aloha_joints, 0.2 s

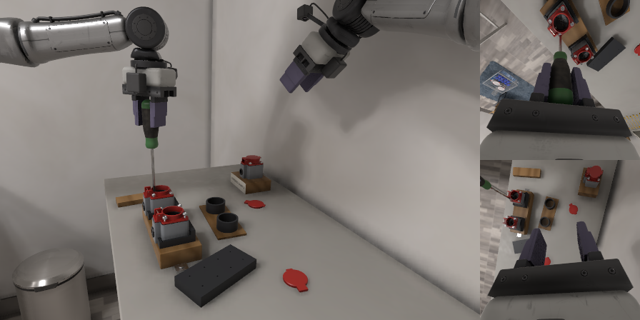R joints -19 37 -16 132 50 -62 -34, 294 -176 346, 29 60 -74, 91 -42 1, 50. L joints -5 29 -58 127 13 -100 60, 171 103 258, -4 0 -100, -8 -100 0, 29. Torso joints 692. Base. Camera -353 -271 372, 91 30 -30, 33 -94 4
[-0.084, 0.506, -1.017, 2.215, 0.220, -1.748, 1.039, 0.31, -0.336, 0.653, -0.276, 2.301, 0.868, -1.089, -0.594, 0.53, 0.692, 0.000, 0.000, 0.000]

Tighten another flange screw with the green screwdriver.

[-0.230, 0.419, -0.846, 2.221, 0.131, -1.757, 1.395, 0.00, -0.335, 0.653, -0.276, 2.303, 0.868, -1.090, -0.592, 0.53, 0.691, 0.000, 0.000, 0.000]
